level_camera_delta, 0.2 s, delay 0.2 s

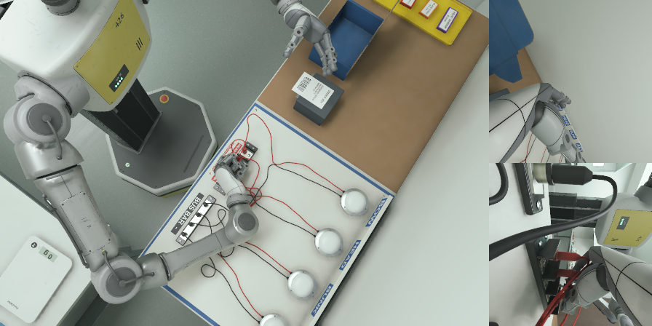R -4 1046 231, 40 50 77, -81 -21 55, 0, tips 17 36 123, 21 57 123, 7 48 68, -12 46 61. L 173 765 414, -13 -9 -99, -92 -35 16, 104, tips 9 10 133, 25 -112 135, 6 -113 135, -11 -113 131. Base. Camera 1093, 2 98 20, 100 -2 0

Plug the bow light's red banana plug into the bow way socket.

R498514501500500500499t505539477i507466469m500500501r500500499 L499500500 B500500500
